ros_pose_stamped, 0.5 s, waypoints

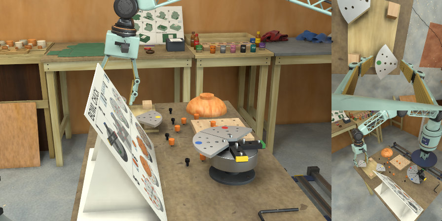R 1148 -170 59, 17 -1 -99, 99 -3 17, 105. Base. Camera 1117 1251 507, -11 -94 -34, -99 11 -1
pose: {position: {x: 1.1484, y: -0.1704, z: 0.0587}, orientation: {x: 0.714, y: 0.695, z: 0.058, w: 0.062}}
gripper: {position: 0.1053}
base: {forward: 0.0000, left: 0.0000, turn_left: 0.000}

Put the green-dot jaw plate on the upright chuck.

pose: {position: {x: 1.1508, y: -0.1701, z: 0.0488}, orientation: {x: 0.714, y: 0.695, z: 0.059, w: 0.063}}
base: {forward: 0.0000, left: 0.0002, turn_left: 0.000}
